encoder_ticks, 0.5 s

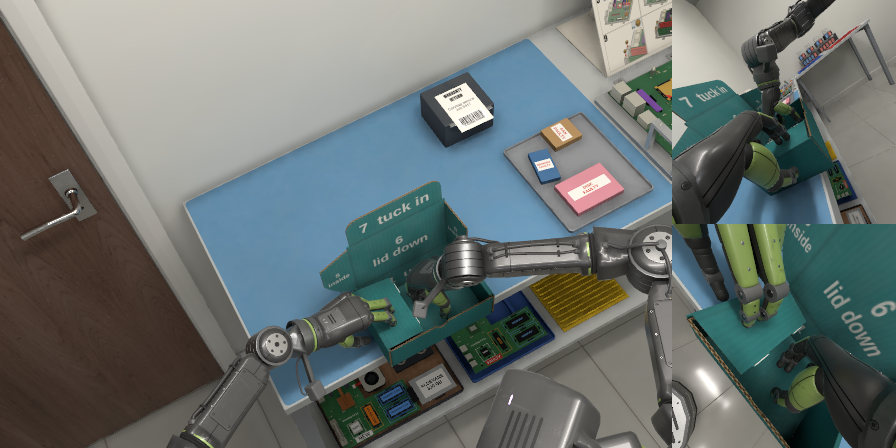R joints 94 17 -97 93 76 -65 45, 485 32 872, -16 -12 -98, 80 56 -20, 31, tips 14 24 124, 24 70 126, 6 70 125, -10 40 66, -22 39 59. L joints 83 69 -92 110 141 -33 -64, 445 147 918, 15 -46 -87, -28 83 -49, 44, tips 15 -18 124, 24 -77 126, 6 -78 126, -10 -40 66, -21 -39 60. Torso joints 336. Base. Camera -195 181 2231, 56 -1 -83, -20 -97 -13
3123,2242,940,3103,2913,1305,2561,31,14,24,124,24,70,126,6,70,125,-10,40,66,-22,39,59,2989,2828,1004,3302,3647,1671,1319,44,15,-18,124,24,-77,126,6,-78,126,-10,-40,66,-21,-39,60,336,0,0,2048

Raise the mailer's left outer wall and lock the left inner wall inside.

3117,2236,934,3096,2917,1301,2556,39,15,24,124,26,85,127,6,70,125,-10,40,66,-21,39,59,3066,2804,933,3302,3569,1662,1414,42,15,-19,124,24,-75,125,6,-75,126,-10,-40,66,-21,-39,59,333,0,0,2048
